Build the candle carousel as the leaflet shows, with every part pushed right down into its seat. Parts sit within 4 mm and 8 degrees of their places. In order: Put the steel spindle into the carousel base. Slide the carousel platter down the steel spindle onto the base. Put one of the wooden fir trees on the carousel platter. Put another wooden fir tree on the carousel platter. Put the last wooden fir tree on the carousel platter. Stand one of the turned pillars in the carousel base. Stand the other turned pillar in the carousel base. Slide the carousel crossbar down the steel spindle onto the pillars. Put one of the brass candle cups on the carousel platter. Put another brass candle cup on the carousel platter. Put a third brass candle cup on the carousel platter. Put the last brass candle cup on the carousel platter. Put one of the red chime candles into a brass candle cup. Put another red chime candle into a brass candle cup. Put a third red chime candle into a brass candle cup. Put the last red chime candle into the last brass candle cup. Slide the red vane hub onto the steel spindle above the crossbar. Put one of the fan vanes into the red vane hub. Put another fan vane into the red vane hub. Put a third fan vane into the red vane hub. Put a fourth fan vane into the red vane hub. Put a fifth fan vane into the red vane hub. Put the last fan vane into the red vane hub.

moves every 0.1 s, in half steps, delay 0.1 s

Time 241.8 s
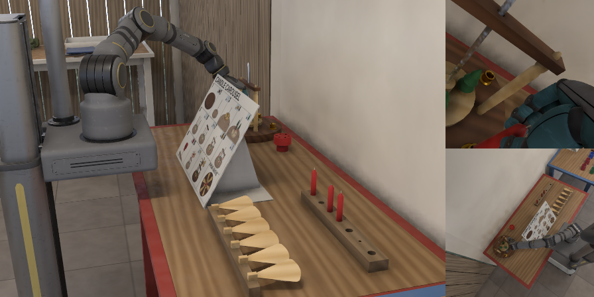C519 R511614686500600500599500485005t513530604i520550605m505547605e437538632

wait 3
R502498498
R501496496
hold
R502498498
hold
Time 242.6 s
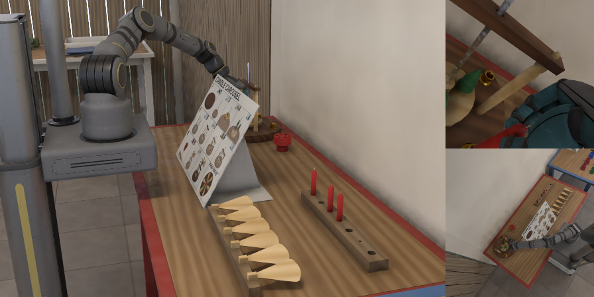C519 R511614686500600500599500486005t513530604i520550605m505547605e437538632

hold
hold
R500500498
R499502496502500498500
R499504496
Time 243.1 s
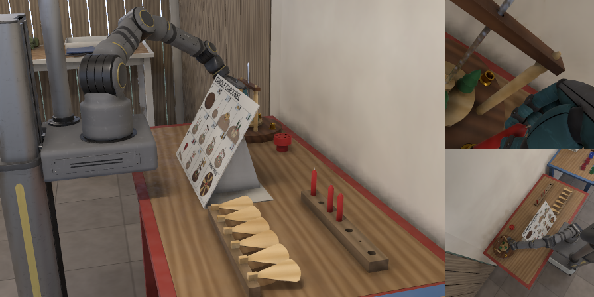C519 R511614686500600500599500485005t513530604i520550605m505547605e437538632

R499506496502500498500
R499508496t500513496m500495498
R499508496502500500500
R500508498
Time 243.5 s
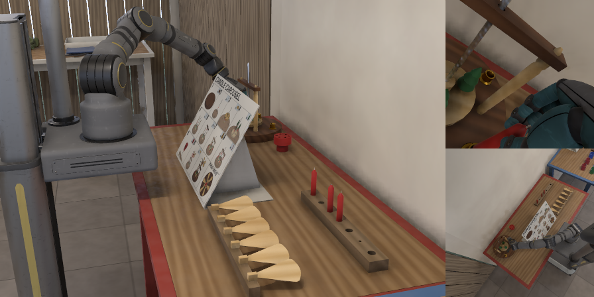C519 R511616686502600501599498486005t513530604i520549605m505548605e436538632

R500506498
R500508500
R500508498
R500510498
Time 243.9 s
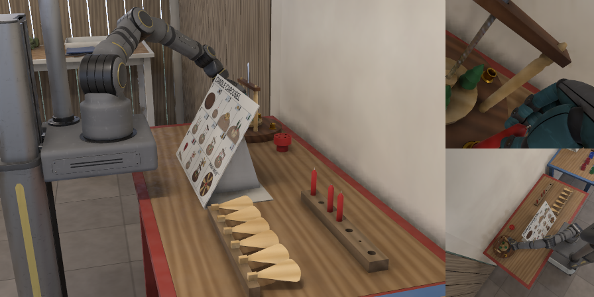C519 R511617686502600502599499485005t513530605i520550605m505548605e436539632

R502510498
R502512498
R502512500
R500510498
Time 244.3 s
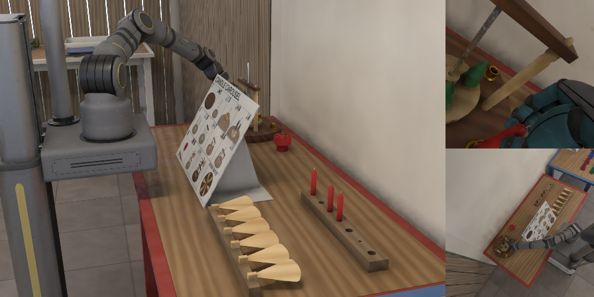C519 R511620686502600502599499485005t513530605i520550605m505548605e436540633

R500508498
Rt500509497i499494498m500496498
R502502498
hold
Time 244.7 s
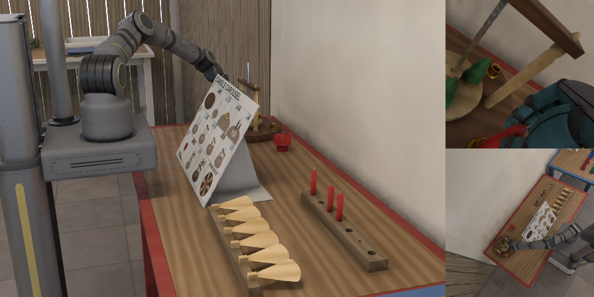C519 R511621686502600502599499485006t513530605i520550605m505548605e436541633

hold
Rt500505499i500497499m500498499
Rt500501500i499500500m500500501
Rt500499500i500501500m500501500
Rt500499500i500502500m500502500
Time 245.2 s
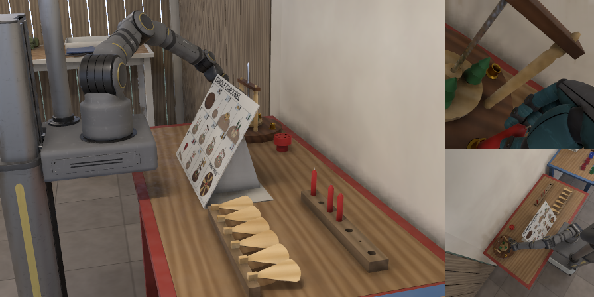C519 R511621686502600502599499485008t513529605i520550606m505548606e436541633

Rt500498500i500502500m500503500
Rt500497500i500503500m500503500
Rt500495500i500505500m500505500
Rt500497500i500503500
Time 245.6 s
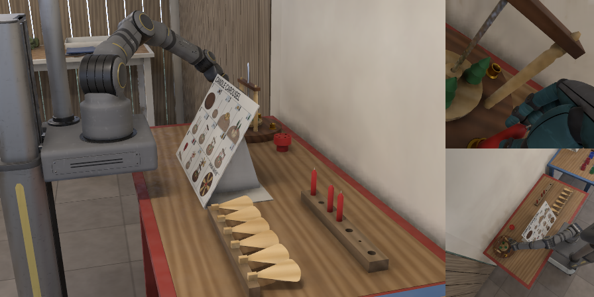C519 R511621686502600502599499485013t513527605i520553606m505551605e436541633

Ri500501500
hold
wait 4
R500486498t500496500i500504500m500504500
R500470498
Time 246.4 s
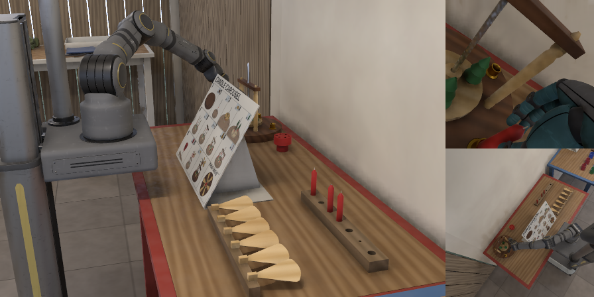C519 R511621686502600502599499485018t513524605i520555606m505555605e436541633

R500450500
R502436498
R504420487
R506412469
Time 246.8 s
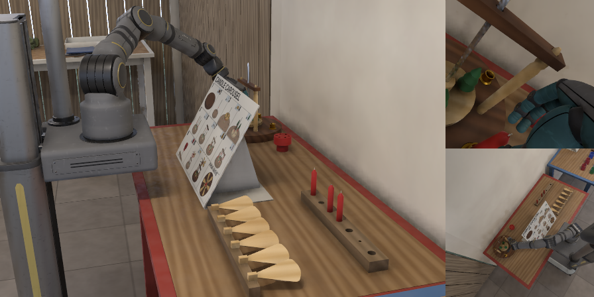C519 R511612686502600502599499485026t512520605i520559606m505559605e435535630

R512412442
R519420417502496500500
R525432396504488499500
R525446384506478499500
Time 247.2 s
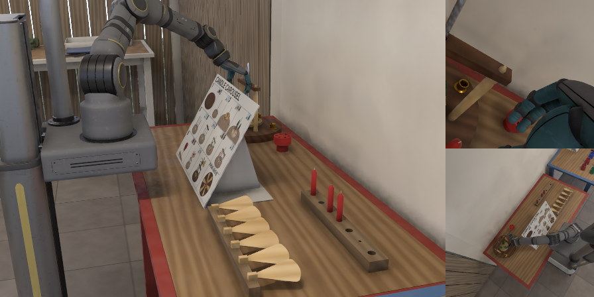C519 R513596675502600503599498487026t512520605i520559606m505559605e433520621

R526458377508472501500
R528466375510468501500
R532474375512464502500
R532480377515462504500
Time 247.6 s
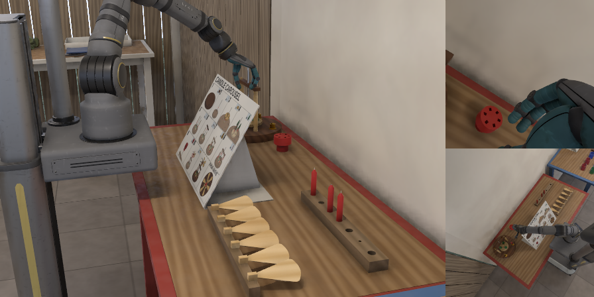C519 R518589653501600509600499505026t512520605i520559606m505559605e435505602

R531484385513464504500
R530484393513466504500e528478406
R531486399511466505500
R534490395511466505500
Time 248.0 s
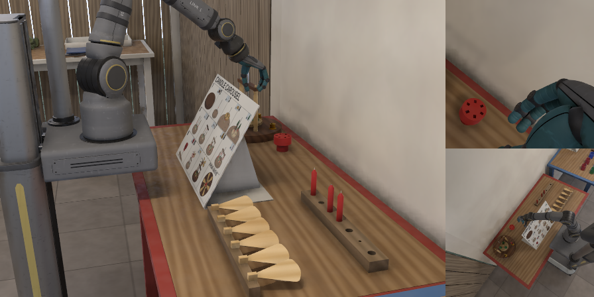C519 R523586633495598517596500527026t512520605i520559606m505559605e441500584

R540492388513464504500
R543494381513464504500
R546498379513466504500
R546504377511470505500
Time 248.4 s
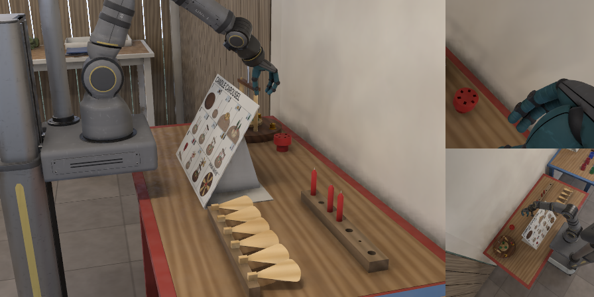C519 R530585613488597522588500548026t512520605i520559606m505559605e448502575

R546510377507476505500
R548514377504484503500
R547520381
R547526381
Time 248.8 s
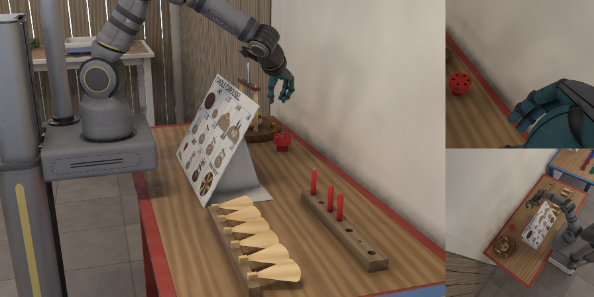C519 R539586590482595524580500560026t512520605i520559606m505559605e460508568

R547532385
R546540387
R544550391
R541564398
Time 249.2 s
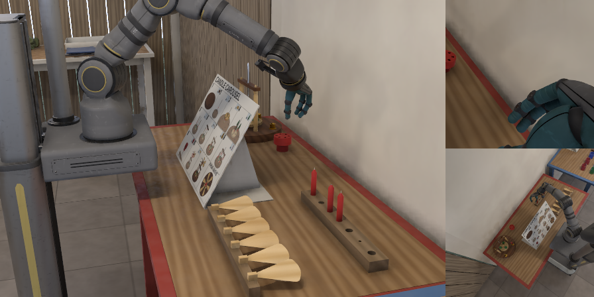C519 R547593569482595524580500560026t512520605i520559606m505559605e470519560

R536576408
R529584428
R521582449
R512566472
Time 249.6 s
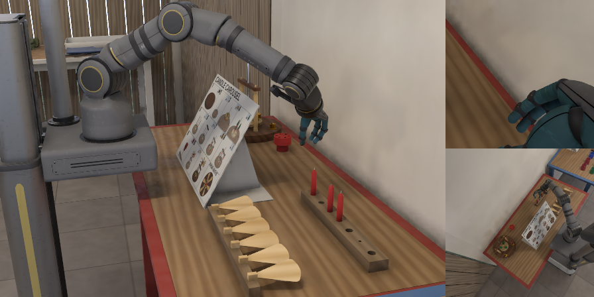C519 R554607554482595524580500560026t512520605i520559606m505559605e478534552

R506544487
R502522498
R500508500
hold
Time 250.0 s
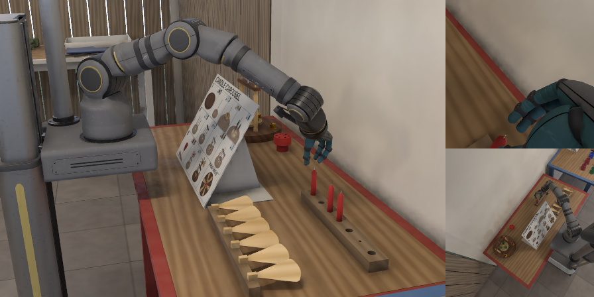C519 R555614551482595524580500560026t512520605i520559606m505559605e479538550

hold
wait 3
R498500502
hold
hold
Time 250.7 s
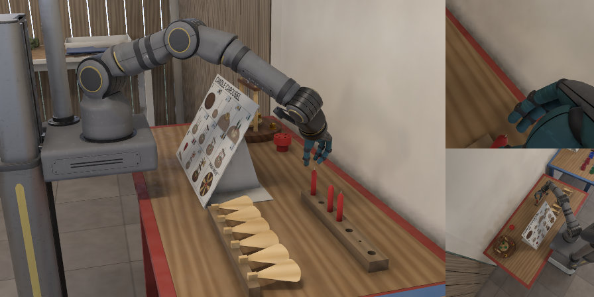C519 R555615551482595524580500560026t512520605i520559606m505559605e479537550

hold
R504506503
R509516507
R513530510
R513540510t500504500i500496500m500497500
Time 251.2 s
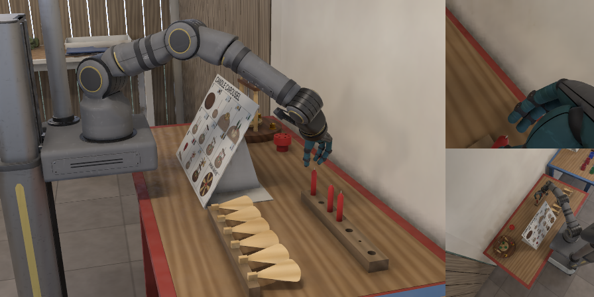C519 R555616552482595524580500560026t512520605i520559606m505559605e480539550

R509550509t500506499i500498500m500498500
R504552503t501510498i500496499m500496499
R502546502t500503499i500498499m500499499
R500534500t500498500i500499500m500498500
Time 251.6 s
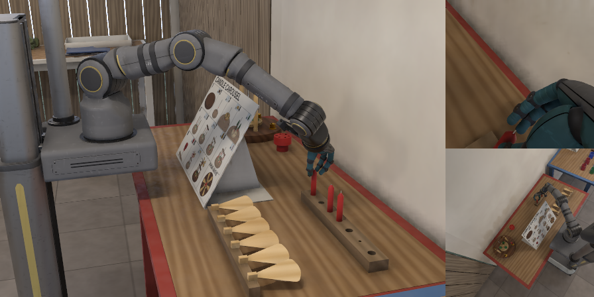C519 R557625553482595524580500560016t513527604i520555605m505556605e482546550

hold
hold
R500500500
Rt500502500i500497500m500497500
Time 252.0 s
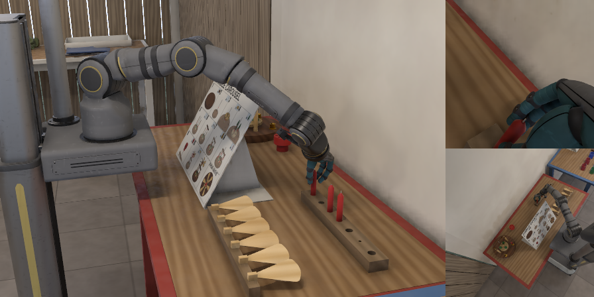C519 R557629553482595524580500560018t513524604i520555605m505554605e482548550

Rt500504500i500495500m500495500
Ri500495500m500495500
Rt500504500i500495500m500495500
Rt500504500i500495500m500495500
Rt500499500i500494500m500495500
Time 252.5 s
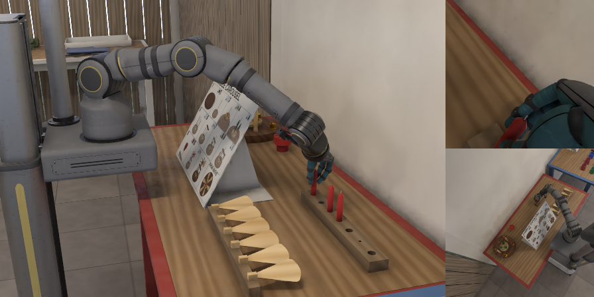C519 R557629553482595524580500560009t513527604i520550606m505549606e482548550

Rt500503499i499498499m500499499
Rt501509497i499497498m500497498
Rt502516495i499496498m500496497
Ri499495498
